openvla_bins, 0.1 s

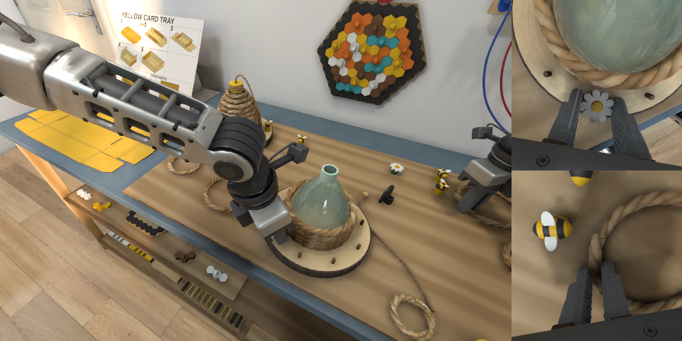R 457 77 510, 0 74 67, 98 -12 14, 12. L 37 106 431, 29 63 72, 39 62 -69, 30. Base. Head 10 42. Camera 420, 0 -74 -67

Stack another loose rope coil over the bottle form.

128 128 128 128 128 128 17 128 128 128 128 128 128 105 128 128 128 128 128
